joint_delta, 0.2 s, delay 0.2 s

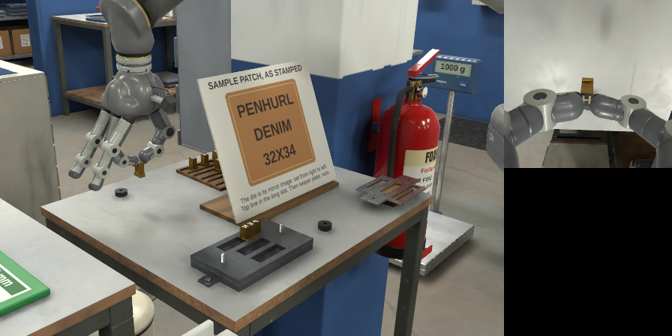R joints 10 56 -7 67 -13 64 -86, 745 -180 88, 4 -6 -100, 61 79 -2, 4, tips 0 -16 158, 30 108 169, 0 12 160, -30 112 168. Torso joints 790. Base. Camera 418 760 446, 11 -93 -35, -99 -12 1

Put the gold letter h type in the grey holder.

R415421494650507408607496t500503498i500500500m500496498r500504497 B500500500
